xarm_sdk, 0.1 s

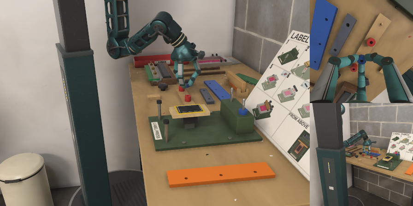R 247 -233 60, 4 -5 -100, -96 29 -5, 17, tips 0 -17 151, 15 9 151, -14 8 152. Base. Camera -253 -1122 412, 35 85 -39, 92 -40 -4
arm.set_servo_cartesian([247.1, -233.2, 59.8, -176.9, -2.3, -106.9])
arm.set_gripper_position(96)
arm.move_thumb(0.0, -16.5, 151.3)
arm.move_index(15.0, 8.7, 151.4)
arm.move_middle(-13.8, 8.0, 152.0)
base.move(0.0, 0.0, 0.0)

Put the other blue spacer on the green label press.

arm.set_servo_cartesian([250.3, -261.9, 95.1, -170.3, -8.0, -107.5])
arm.set_gripper_position(10)
arm.move_thumb(0.0, 1.6, 141.5)
arm.move_index(-8.8, -4.9, 135.4)
arm.move_middle(10.6, -5.9, 135.1)
base.move(-0.2, 0.0, 0.0)
